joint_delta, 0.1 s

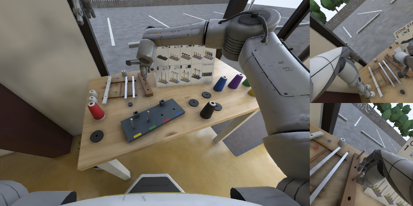R joints 102 31 -91 77 -110 61 -109, 710 56 91, 6 0 -100, 99 10 6, 18, tips 16 34 134, 25 68 135, 7 68 135, -11 43 71. L joints 104 70 -57 113 88 -102 75, 596 226 411, 0 -1 -100, -98 -18 0, 104, tips 9 10 133, 25 -112 135, 6 -113 135, -11 -113 131. Torso joints 579. Base. Camera 135 0 476, 67 -1 -75, -2 -100 0

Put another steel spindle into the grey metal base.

R500501500500500500500498t500501500i500498500m500498500r500500500
